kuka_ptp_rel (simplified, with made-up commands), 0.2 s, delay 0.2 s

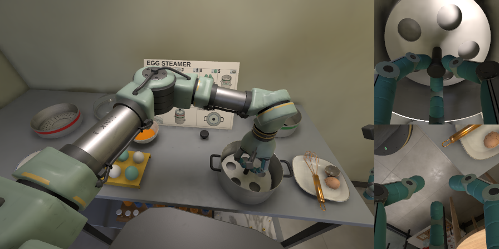R joints 134 70 -121 127 -108 111 -97, 351 -348 217, 0 0 -100, 41 -91 0, 36, tips 0 -26 146, 22 13 147, -22 13 147. L joints 91 -2 -97 86 -118 99 160, 445 -111 87, -1 -2 -100, -20 98 -2, 17, tips 0 15 146, 14 -8 146, -15 -9 146. Torso joints 378. Base. Head 14 44. Camera 105 17 566, 69 17 -70, 24 -97 0

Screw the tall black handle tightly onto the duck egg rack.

R: PTP_REL {A1 -0.06, A2 -0.04, A3 -0.03, A4 -0.14, A5 0.00, A6 -0.05, A7 -0.09}
R: GRIP(35.4)
L: PTP_REL {A1 -0.18, A2 0.05, A3 0.01, A4 -0.04, A5 -0.10, A6 -0.20, A7 0.03}
L: GRIP(13.4)
L: SET_thumb({thumb_x 0.0, thumb_y -3.9, thumb_z -2.3})
L: SET_index({index_x -3.8, index_y 2.1, index_z -4.9})
L: SET_middle({middle_x 3.1, middle_y 2.0, middle_z -5.0})
